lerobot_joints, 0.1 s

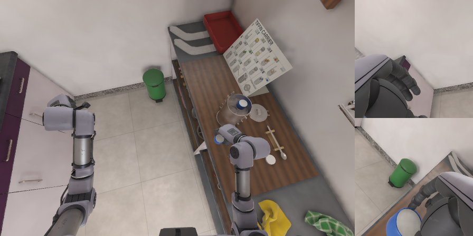R joints -14 4 131 19 -83 -22, 370 -233 155, 0 0 -100, 89 46 0, 28, tips 15 15 124, 23 73 126, 5 44 66, -12 41 58, -27 38 54. L joints 8 23 116 -13 -87 43, 500 460 295, 18 18 -97, -71 -65 -26, 32, tips 16 -23 125, 23 -71 125, 5 -70 125, -13 -71 122, -33 -72 109. Torso joints 569. Base. Camera 216 -2 856, 36 -1 -93, -3 -100 0
{"right_j1.pos": -14.4, "right_j2.pos": 3.7, "right_j3.pos": 131.4, "right_j4.pos": 18.6, "right_j5.pos": -82.6, "right_j6.pos": -22.1, "right_grip.pos": 30, "right_thumb_x.pos": 14.6, "right_thumb_y.pos": 15.0, "right_thumb_z.pos": 124.1, "right_index_x.pos": 22.8, "right_index_y.pos": 73.2, "right_index_z.pos": 125.9, "right_middle_x.pos": 5.0, "right_middle_y.pos": 43.7, "right_middle_z.pos": 65.6, "right_ring_x.pos": -11.5, "right_ring_y.pos": 40.6, "right_ring_z.pos": 58.3, "right_little_x.pos": -27.3, "right_little_y.pos": 38.4, "right_little_z.pos": 53.6, "left_j1.pos": 8.5, "left_j2.pos": 23.2, "left_j3.pos": 115.7, "left_j4.pos": -12.7, "left_j5.pos": -86.5, "left_j6.pos": 43.5, "left_grip.pos": 34, "left_thumb_x.pos": 15.5, "left_thumb_y.pos": -22.9, "left_thumb_z.pos": 124.6, "left_index_x.pos": 22.6, "left_index_y.pos": -70.6, "left_index_z.pos": 125.3, "left_middle_x.pos": 5.0, "left_middle_y.pos": -70.1, "left_middle_z.pos": 125.2, "left_ring_x.pos": -12.9, "left_ring_y.pos": -70.7, "left_ring_z.pos": 121.9, "left_little_x.pos": -33.2, "left_little_y.pos": -71.6, "left_little_z.pos": 109.1, "t1.pos": 568.8, "forward.pos": 0.0, "left.pos": 0.0, "turn_left.pos": 0.0}

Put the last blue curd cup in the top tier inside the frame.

{"right_j1.pos": -5.2, "right_j2.pos": 4.8, "right_j3.pos": 130.5, "right_j4.pos": 19.7, "right_j5.pos": -90.3, "right_j6.pos": -19.1, "right_grip.pos": 15, "right_thumb_x.pos": 15.8, "right_thumb_y.pos": 22.4, "right_thumb_z.pos": 123.4, "right_index_x.pos": 21.8, "right_index_y.pos": 65.7, "right_index_z.pos": 124.6, "right_middle_x.pos": 5.0, "right_middle_y.pos": 44.2, "right_middle_z.pos": 64.4, "right_ring_x.pos": -11.4, "right_ring_y.pos": 40.6, "right_ring_z.pos": 58.2, "right_little_x.pos": -27.3, "right_little_y.pos": 39.2, "right_little_z.pos": 52.6, "left_j1.pos": 8.6, "left_j2.pos": 23.1, "left_j3.pos": 115.6, "left_j4.pos": -12.7, "left_j5.pos": -86.5, "left_j6.pos": 43.4, "left_grip.pos": 34, "left_thumb_x.pos": 15.4, "left_thumb_y.pos": -23.1, "left_thumb_z.pos": 124.5, "left_index_x.pos": 22.5, "left_index_y.pos": -71.2, "left_index_z.pos": 125.4, "left_middle_x.pos": 5.0, "left_middle_y.pos": -70.1, "left_middle_z.pos": 125.2, "left_ring_x.pos": -13.0, "left_ring_y.pos": -70.2, "left_ring_z.pos": 122.1, "left_little_x.pos": -32.9, "left_little_y.pos": -71.9, "left_little_z.pos": 109.0, "t1.pos": 568.8, "forward.pos": -0.1, "left.pos": 0.1, "turn_left.pos": 0.0}
